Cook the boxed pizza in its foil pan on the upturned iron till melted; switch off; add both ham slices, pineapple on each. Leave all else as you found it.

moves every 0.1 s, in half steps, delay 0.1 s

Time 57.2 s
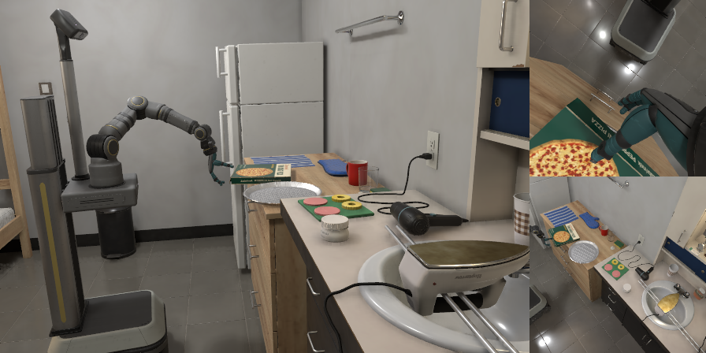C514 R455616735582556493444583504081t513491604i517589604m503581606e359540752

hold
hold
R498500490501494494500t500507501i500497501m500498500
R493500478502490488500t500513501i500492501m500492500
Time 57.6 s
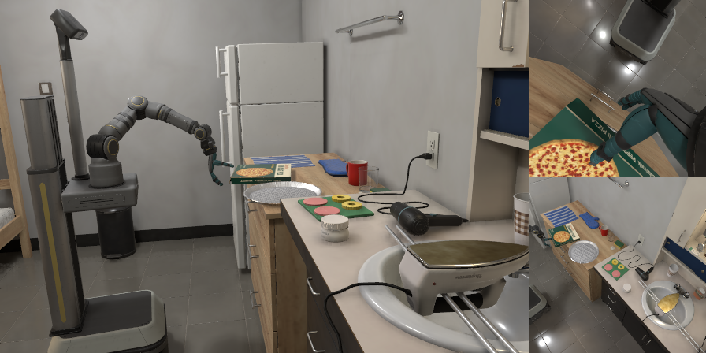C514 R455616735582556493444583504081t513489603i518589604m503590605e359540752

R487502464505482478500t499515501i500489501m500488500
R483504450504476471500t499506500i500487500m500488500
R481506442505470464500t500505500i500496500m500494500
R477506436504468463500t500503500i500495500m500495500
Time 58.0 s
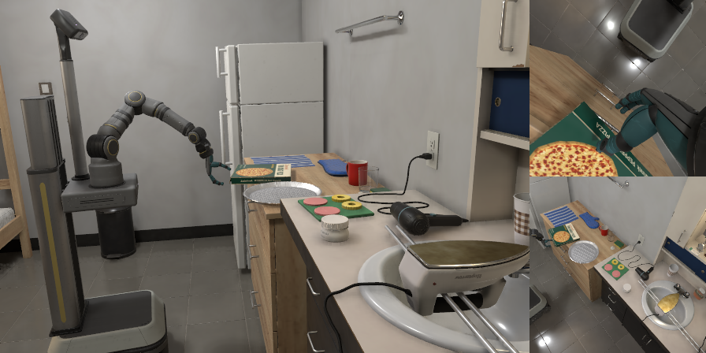C514 R453617731589546503453589501061t513503604i518576605m503577605e358534748

R476506435504470463500t500505500i500498500m500499500
R474506434503470465500t500501500i501500500
R481506433503468465500t500504500i500498500m500498500
R490504434503466465500t500499500i500499500
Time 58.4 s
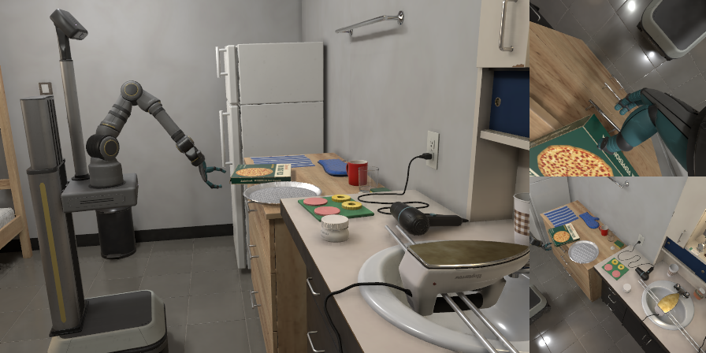C514 R450618722594529518470595498056t513506604i518575605m503575605e360523733

R505500435503462465500
R518498437505458469500
R529500441507454474500t500499500
R534502444509452480500
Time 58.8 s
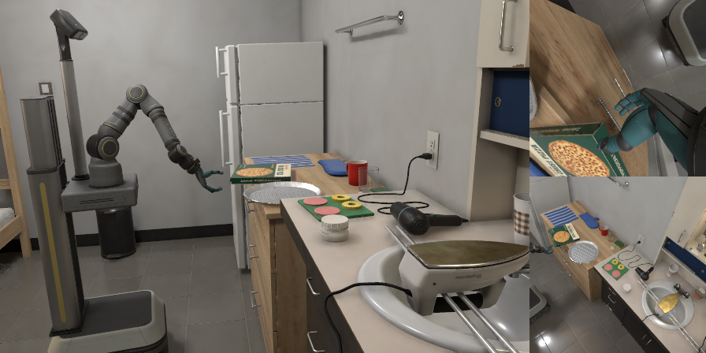C514 R450617713592513537488599496055t513506604i518573605m503573605e366527733

R540504451509450482500
R543506457510450485500
R554506479510450485500
R566506503512452486500
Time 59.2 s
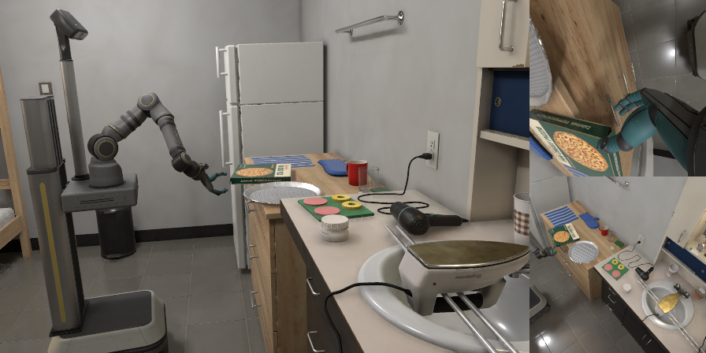C514 R456618707580502560498600499055t513506604i518573605m503573605e380535727

R570506521512458486500
R564506529511466488500
R546504524508476493500
hold
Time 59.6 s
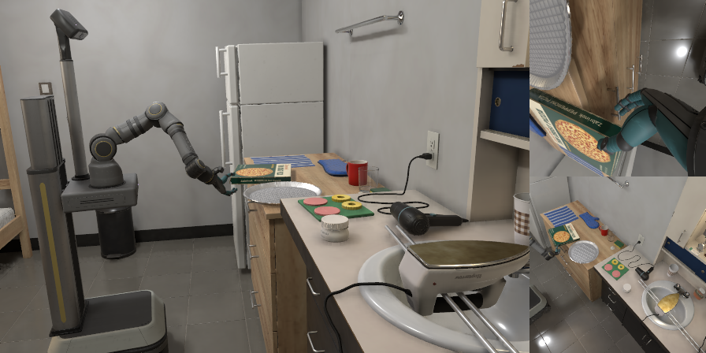C514 R466618710565493576504600505055t513506604i518573605m503573605e389545720

hold
hold
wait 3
R511498513
R523498526
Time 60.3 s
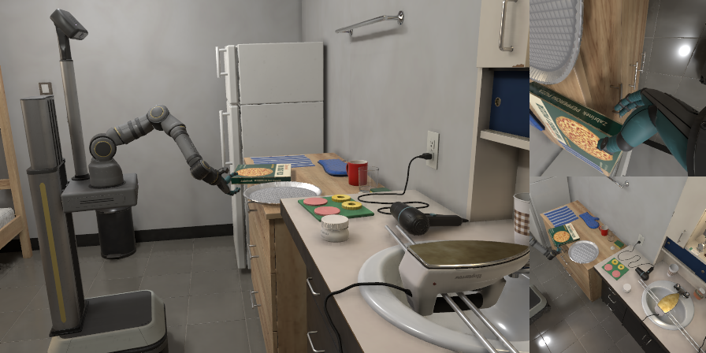C514 R468618711562492578505600507055t513506604i518573605m503573605e391548718

R531498539
R536500544
R536500547
R536500547
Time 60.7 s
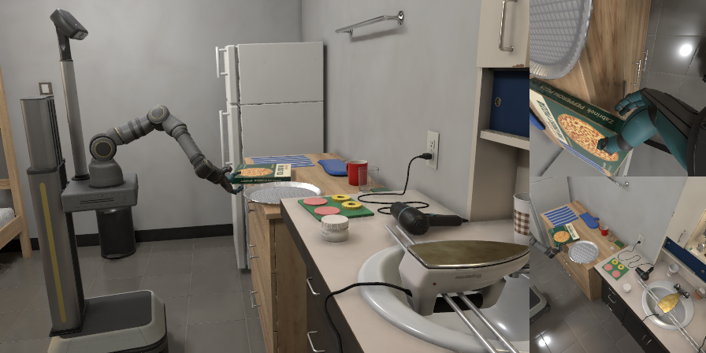C514 R471618716562492578505600507055t513506604i518573605m503573605e391549719

R535500546
R532500542
R523498528
R514498516
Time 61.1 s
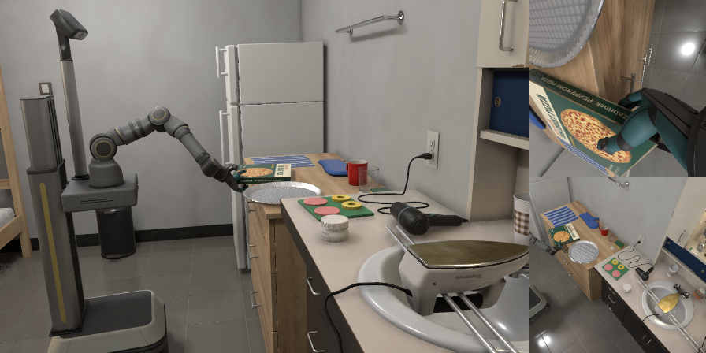C514 R477618723561492578505600506055t513506604i518573605m503573605e391551721

hold
Rt500503500i500497500m500497500
Rt500505500i500495500m500495500
Ri500495500m500495500
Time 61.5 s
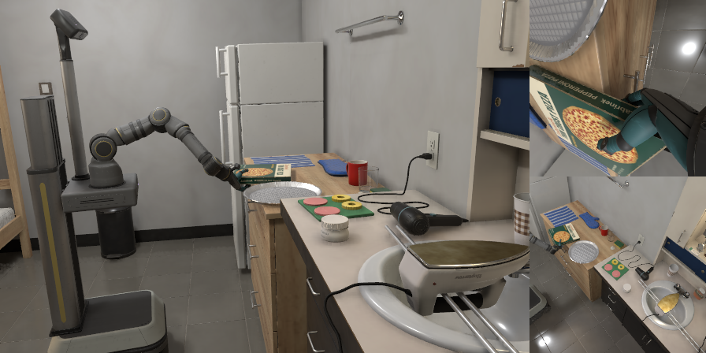C514 R478618725562492578505600507054t513506604i518573605m503573605e391551722

Rt500505500i500495500m500495500
Rt500504500i500495500m500495500
Rt500504500i500495500m500495500
Rt500504500i500495500m500495500
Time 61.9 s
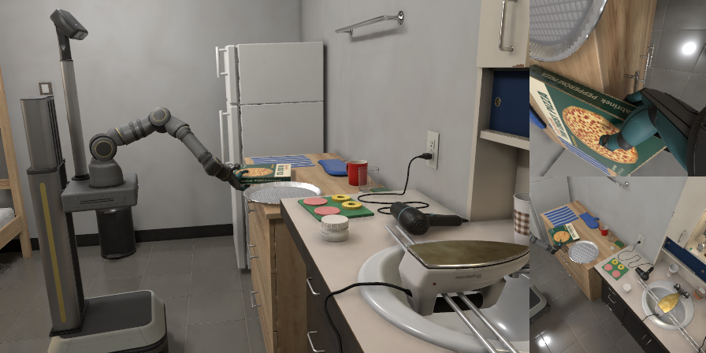C514 R478618725562492578505600507042t513512605i518566605m503567605e391551722

Rt500504500i500495500m500495500
Rt500504500i500499500m500499500
Rt500504500i500501500
Rt500504500i500501500
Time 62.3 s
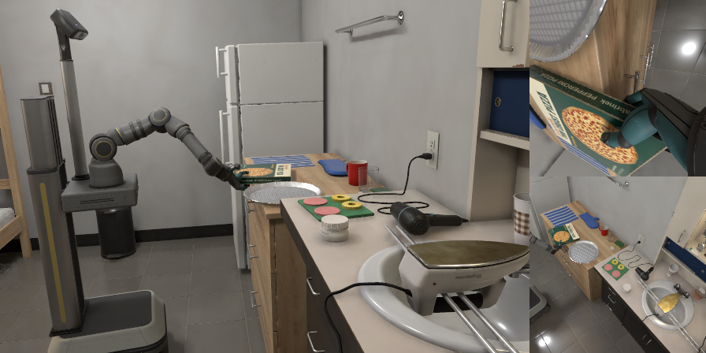C514 R478618725562492578505600506034t513516605i518563606m503563606e391551722

Rt500504500
Rt500504500
Rt500504500
Rt500504500
Rt500505499i500495499m500497499
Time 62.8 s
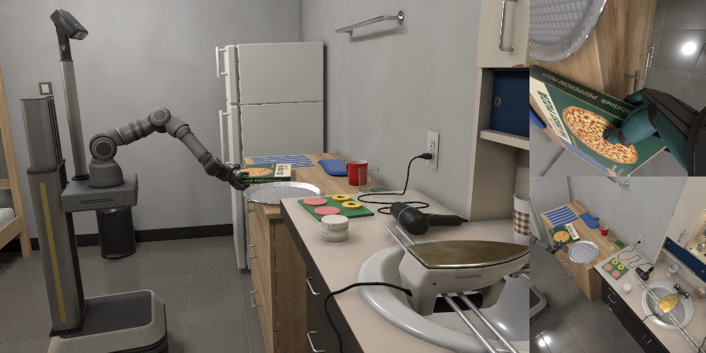C514 R478618725562492578505600507030t513521605i518564606m503564606e391551722

Rt501516495i500488497m500493498
Rt502525490i499481495m500489497
Rt503527489i499481495m500489497
Rt503527489i499481495m500488497
Ri500481495
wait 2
R496476500506502494500
R495454497508502489500
R495430488512508482500
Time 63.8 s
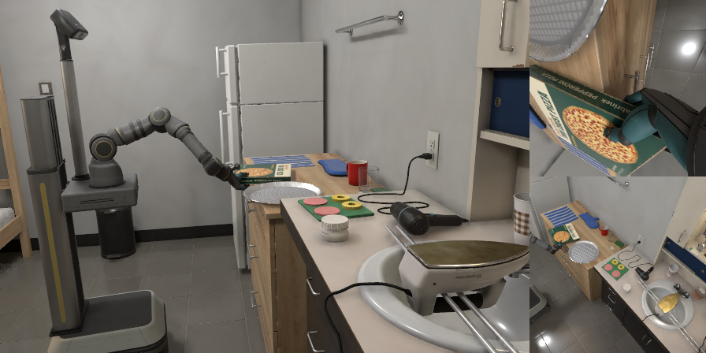C514 R478618725562492578505600507026t513523604i518562605m503562605e391551722

R495422475510514481500
R501434451508528481500
R506454429503538486500
R510472413501546489500
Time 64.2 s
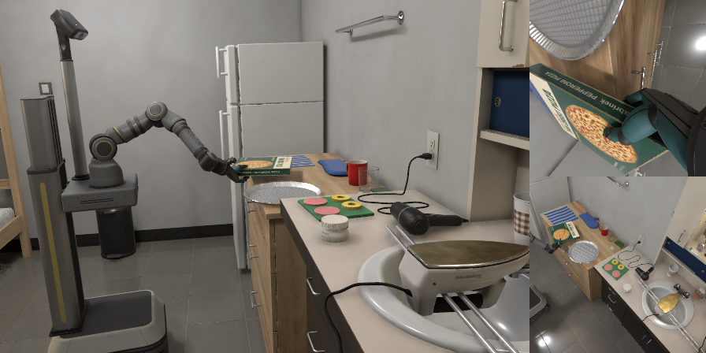C514 R478608722565483574514598510026t514523605i518562605m503562605e388544721

R511482406499550493500e487482502
R511486406499552493500
R511486411498554495500
R512488414497554494500
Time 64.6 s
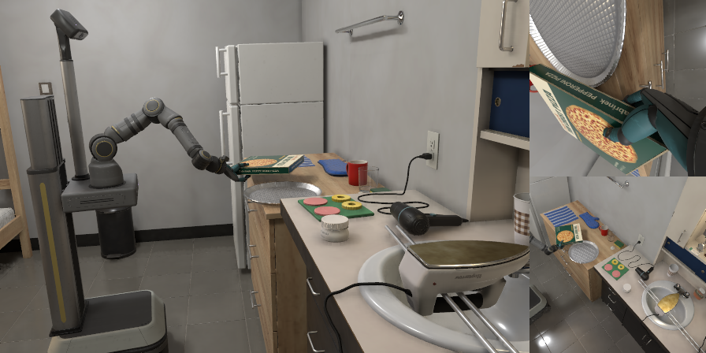C514 R480604708581480556520598505026t514523605i518562605m503562605e386541721

R512488418497554494500
R512488422497554494500
R513488425498554492500
R512488430498554492500t501528488m501490497
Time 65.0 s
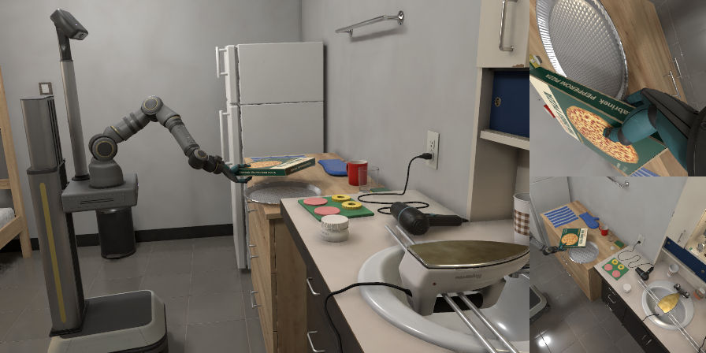C514 R482603695592479532523597497026t514523605i518561605m503562605e384539723

R513490432498554492500
R515490438497552494500
R516490440497552494500
R518492444497552494500
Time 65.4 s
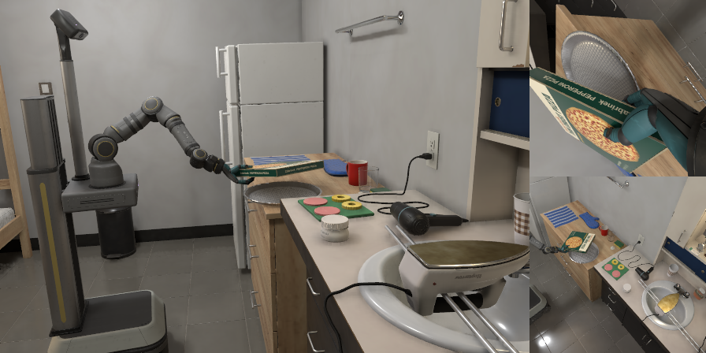C514 R485601683597477506524596488026t512523604i518561605m504562605e384540726

R519492447497554494500
R522494450493554492500
R522496455489552492500
R521502464479544489500
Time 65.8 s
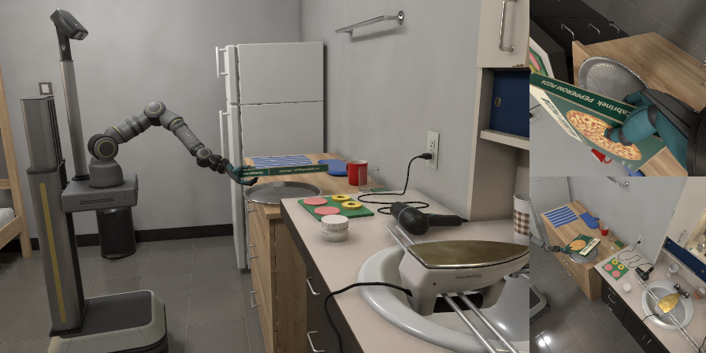C514 R487600674595475480521596480026t512523604i518561605m504563605e385546731

R519506474470534489500t504528488
R515508485464524490500
R512506495464516490500
R506500501466510491500
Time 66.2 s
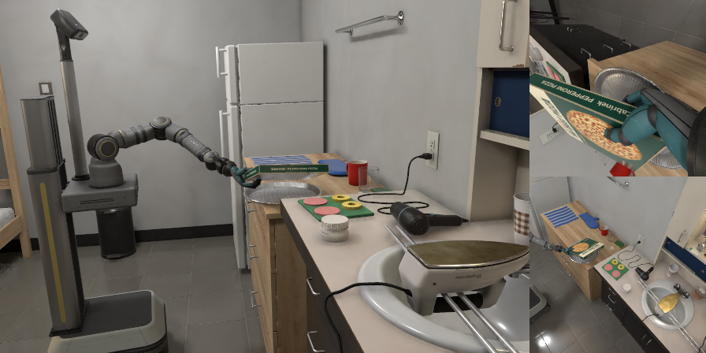C514 R490601668588468464518591464026t512523604i518561605m504563605e386564740

R502496505468504492500
R501492507468502492500
R499490506469500495500t505528488
R499490506472500494500
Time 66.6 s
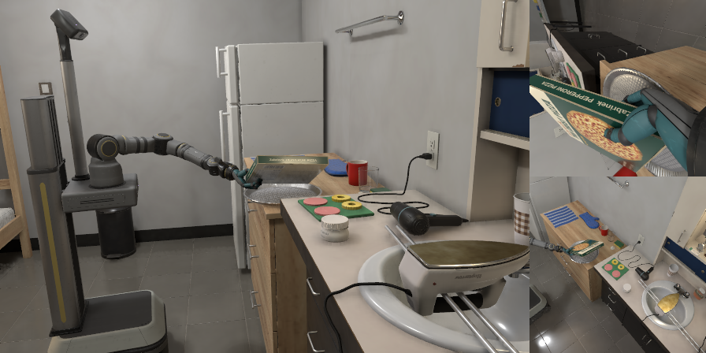C514 R491601668585460467519583448026t512523604i518561605m504562604e384582743

R499492506473500495500
hold
R500496504
hold
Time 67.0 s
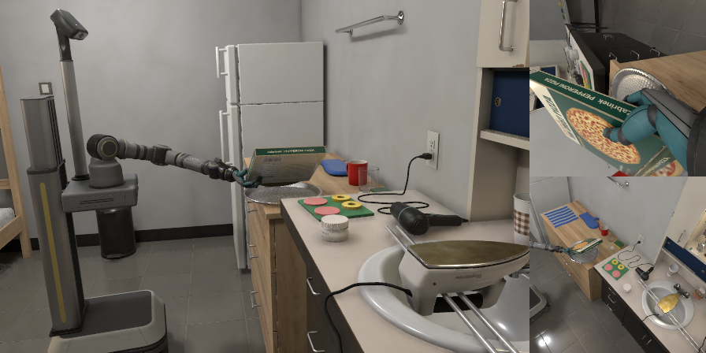C514 R491599670584454473521575437026t514523605i518561605m504561604e382594743

hold
hold
R503490481503506499500
R507482465505512498500
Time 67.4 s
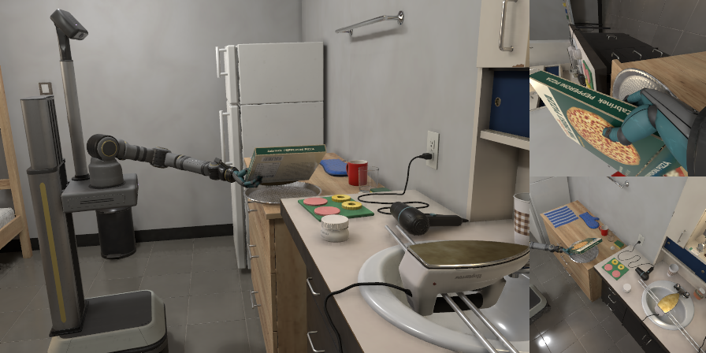C514 R491599670584453473521574436026t514523605i518561605m504561604e381595742

R510472447509516500500
R512468439509516500500
R510466435509512500500
R508466434
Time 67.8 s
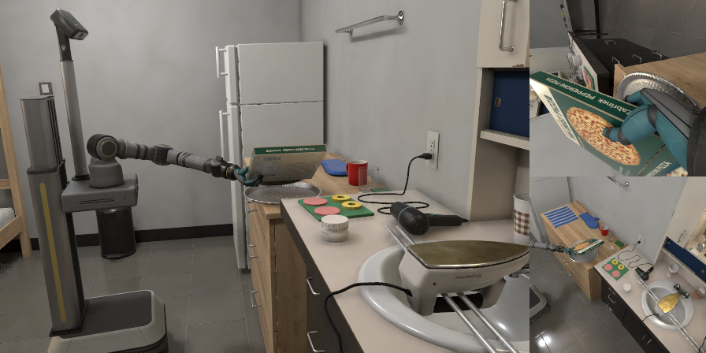C514 R492596664582454466516576437026t514523605i518561605m504562604e385591739

R509468432504504500500
R507470431504502500500
R508482430506500501500m500491499
R506492429509500500500
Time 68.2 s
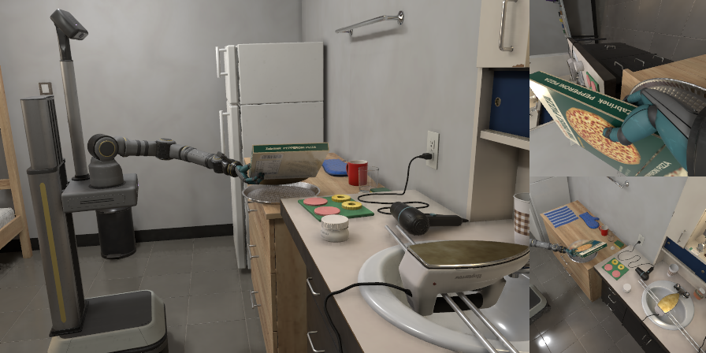C514 R493592653581456462514578439026t514523604i518561605m504562605e390584734

R508508430511500501500
R507520431513500500500
R506532438516500499500m500489497
R504540441518500500500
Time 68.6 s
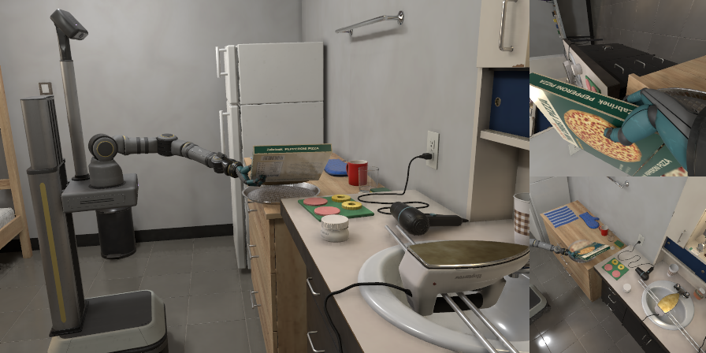C514 R495592643581459460513581443026t512523604i518561605m503563606e394578726

R505544444518500500500
R506546446517500502500
R507544445
R506538442
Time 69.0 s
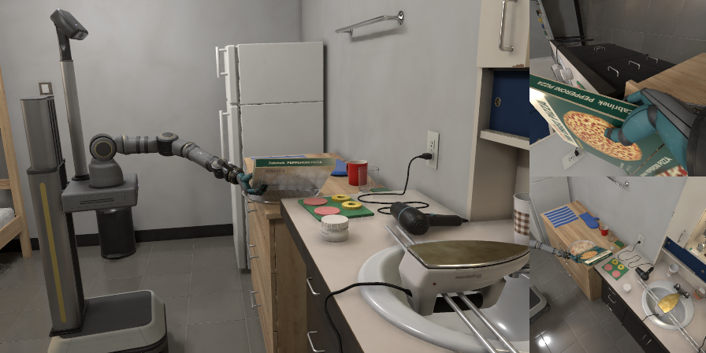C514 R495599634582463456513586451026t511524604i518561605m503563606e396576718

R506518438498500499500
R505496435492500498500
R504474441
R504464450494498499500
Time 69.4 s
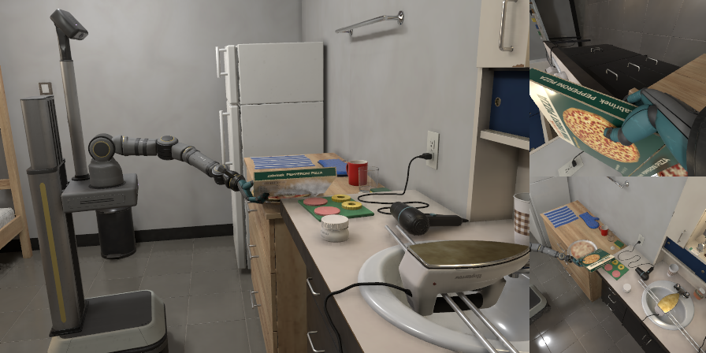C514 R497603625582463455512587452026t513523604i518562605m503563606e398579708

R503468465
R501478480
R502490492498500499500
hold
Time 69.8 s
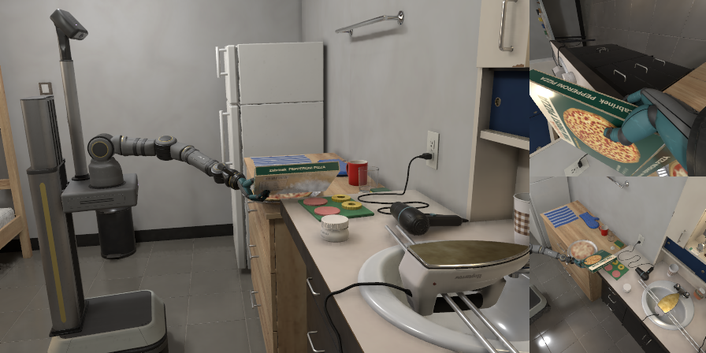C514 R497598618582462457513585450026t513523604i518562605m503563606e398578702

hold
hold
hold
hold
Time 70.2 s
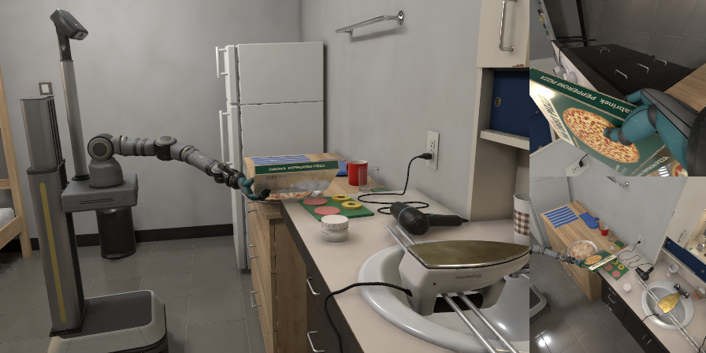C514 R497598618582462457513585449026t513523604i518562605m503563606e398578702

hold
R497500501
hold
R499500502
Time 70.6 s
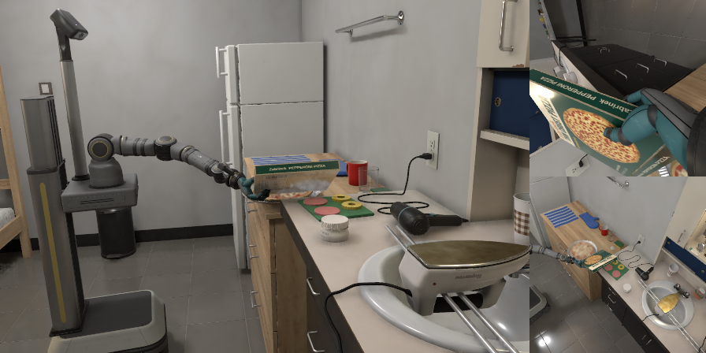C514 R497598618582462457513585449026t513523604i518562605m503563606e398578702

R499500502
hold
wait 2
R496492503506496501500
R492484507514492503500
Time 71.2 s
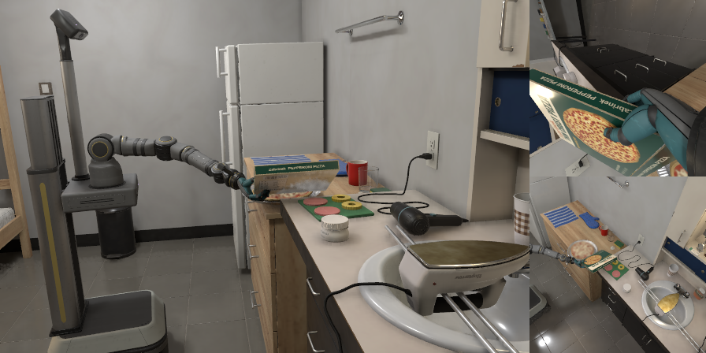C514 R497598618582462457513585449026t513523604i518562605m503563606e398578703

R489476517527484505500
R489472530533478506500
R490474553534468509500
R490478574531460510500
